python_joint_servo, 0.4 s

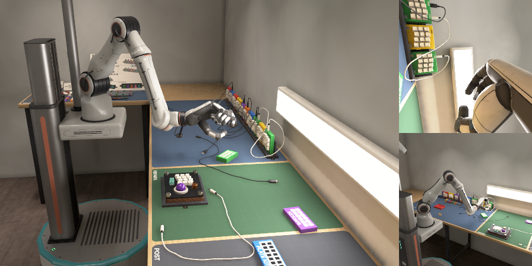R joints 43 37 120 -6 -88 -10, 656 -388 156, 71 -62 -35, 68 45 58, 15, tips 24 41 154, 25 93 157, 9 61 105, -14 57 93, -30 55 84. Torso joints 498. Base. Camera 352 -1754 659, 12 93 -35, 99 -12 1
arm.servo_j([0.759, 0.637, 2.097, -0.104, -1.541, -0.167])
arm.gripper.move(0.015)
arm.move_thumb(0.024, 0.041, 0.154)
arm.move_index(0.025, 0.093, 0.157)
arm.move_middle(0.009, 0.061, 0.105)
arm.move_ring(-0.014, 0.057, 0.093)
arm.move_little(-0.030, 0.055, 0.084)
torso.move(0.498)
base.move(0.000, 0.000, 0.000)

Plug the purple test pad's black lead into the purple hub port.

arm.servo_j([0.883, 0.692, 1.985, -0.489, -1.659, 0.058])
arm.move_index(0.025, 0.093, 0.156)
arm.move_ring(-0.014, 0.057, 0.094)
